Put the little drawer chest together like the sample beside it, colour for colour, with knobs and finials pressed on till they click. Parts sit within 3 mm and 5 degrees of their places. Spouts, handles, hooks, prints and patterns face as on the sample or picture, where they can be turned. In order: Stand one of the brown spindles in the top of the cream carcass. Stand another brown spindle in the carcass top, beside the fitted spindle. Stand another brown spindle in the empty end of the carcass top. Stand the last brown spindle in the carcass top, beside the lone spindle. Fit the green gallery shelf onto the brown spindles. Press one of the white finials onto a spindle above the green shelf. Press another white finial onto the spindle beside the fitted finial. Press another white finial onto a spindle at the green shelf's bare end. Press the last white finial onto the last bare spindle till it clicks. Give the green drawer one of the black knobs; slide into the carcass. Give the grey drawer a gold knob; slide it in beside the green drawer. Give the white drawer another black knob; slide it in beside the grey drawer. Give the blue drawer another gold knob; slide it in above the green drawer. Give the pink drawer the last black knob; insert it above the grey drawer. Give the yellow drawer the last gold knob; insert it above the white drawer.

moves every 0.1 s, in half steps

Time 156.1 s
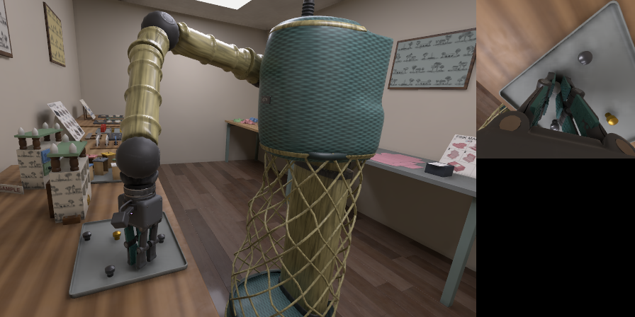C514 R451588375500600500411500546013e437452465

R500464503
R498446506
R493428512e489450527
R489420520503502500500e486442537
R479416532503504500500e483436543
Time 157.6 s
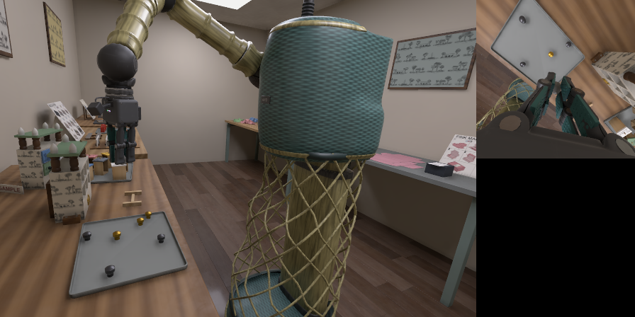C514 R427540410499600501420499560013e424410509

R441462573500512500500e485474583
R440462572500514500500e486476581
R437462570498516499500e488480582
R435462568498516499500e492484581
R433462567498518499500e494486577
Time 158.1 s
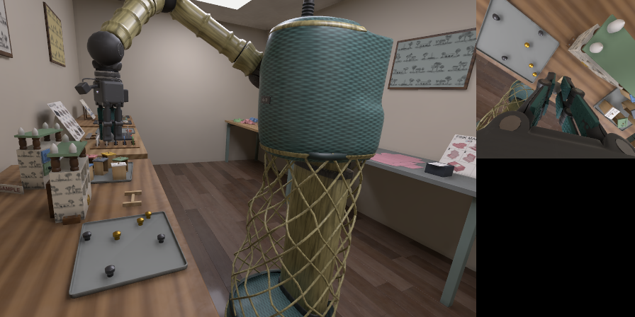C514 R409528432500600499430501571013e421404532

R432464563498520499500e495490570
R427468559500520500500e496494563
R421476557500522500500e495500555
R418482555500524500500e495504547
R416492553503522500500e493510538
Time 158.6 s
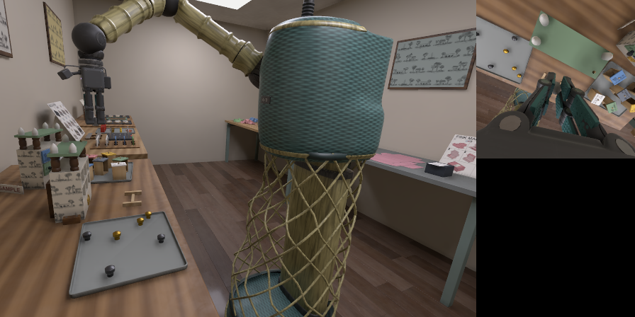C514 R388520449501600497446502584013e420404549

R419502550503520500500e490516528
R425516545502518501500e489518520
R435526540503514502500e488522511
R452532528503508502500
R469534519
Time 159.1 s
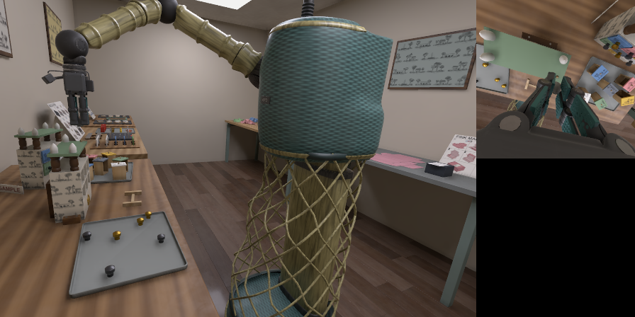C514 R369525461501600500459501591013e416409554

R485528509
R496516502
R501506498
R501502498500502500500
hold
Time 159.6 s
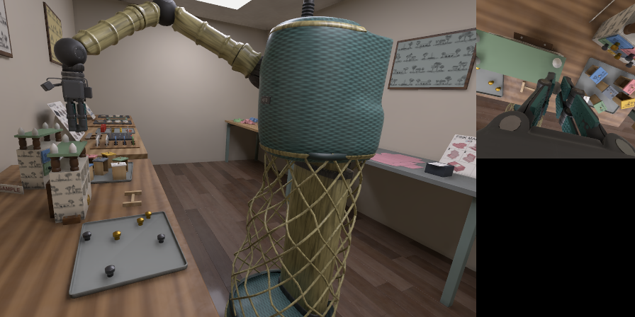C514 R367530462500600500459500591013e415412553

hold
hold
hold
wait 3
R506506499
R511512496
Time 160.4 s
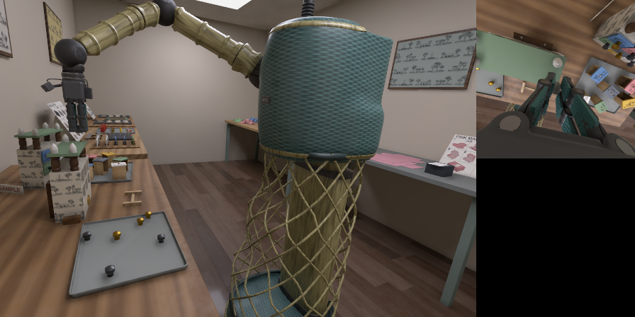C514 R367530462500600500459500591013e415412553

R512518494
R511522493
R508520496e494512498
R504516498
R500514500
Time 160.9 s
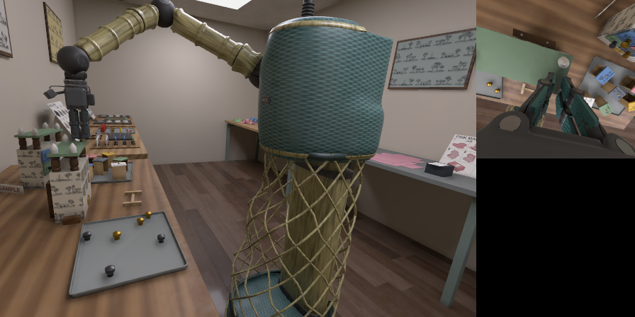C514 R369536461500600500459500591013e414414552

R500512500
hold
hold
R502500501
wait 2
R501504498
